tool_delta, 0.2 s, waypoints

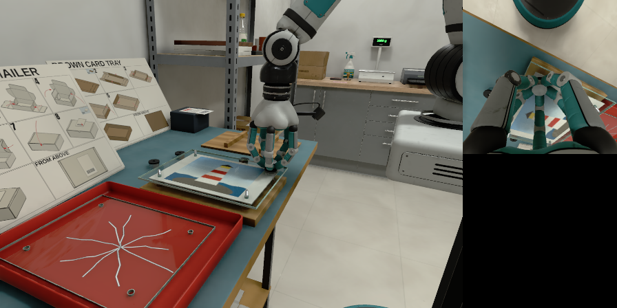R 101 252 643, 0 100 1, -79 1 -61, 20, tips 0 -19 145, 17 -6 145, 10 14 145, -11 14 145, -17 -6 145. Base. Camera 315, 1 34 94, 100 -3 0

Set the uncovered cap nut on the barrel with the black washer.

R501501501499501552485t500509495i489505494m494490494r506489494l511503494
